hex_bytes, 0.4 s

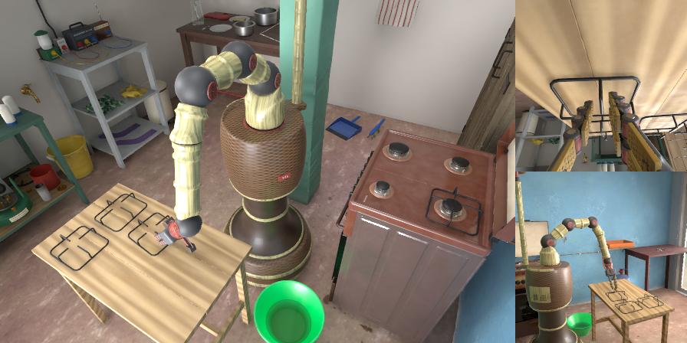R -398 960 741, -54 73 41, -60 0 -80, 24. Base. Camera 1658, -3 66 75, 100 4 0

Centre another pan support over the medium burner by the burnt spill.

8567FC8AC800800800D16800800800
